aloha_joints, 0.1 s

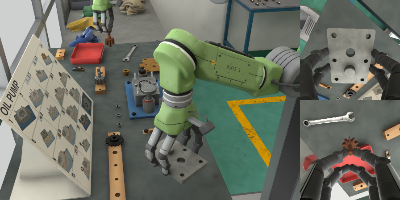R joints 28 51 34 14 137 124 46, 623 -481 130, 0 0 -100, 44 90 0, 4, tips 18 -9 146, 18 11 146, -18 4 146, -18 -6 146. L joints 16 -21 88 49 67 -156 -94, 467 306 108, 0 0 -100, 82 57 0, 78, tips 19 47 147, 18 -46 147, -18 -46 147, -18 47 147. Torso joints 823. Base. Camera 584 834 606, -10 -84 -54, -99 12 -2
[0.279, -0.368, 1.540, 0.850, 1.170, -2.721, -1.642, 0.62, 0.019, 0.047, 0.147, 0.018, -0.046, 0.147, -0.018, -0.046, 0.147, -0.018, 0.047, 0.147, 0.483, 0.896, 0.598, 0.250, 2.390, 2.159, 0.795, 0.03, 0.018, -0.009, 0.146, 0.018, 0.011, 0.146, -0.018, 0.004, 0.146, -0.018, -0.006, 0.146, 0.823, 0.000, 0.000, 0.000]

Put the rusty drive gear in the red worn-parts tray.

[0.279, -0.370, 1.544, 0.849, 1.172, -2.723, -1.640, 0.50, 0.019, 0.022, 0.144, 0.018, -0.009, 0.139, -0.018, -0.004, 0.137, -0.018, 0.002, 0.137, 0.480, 0.813, 0.635, 0.347, 2.433, 2.091, 0.838, 0.00, 0.018, 0.008, 0.138, 0.018, -0.012, 0.134, -0.018, -0.018, 0.133, -0.018, 0.016, 0.134, 0.823, 0.000, 0.000, 0.000]
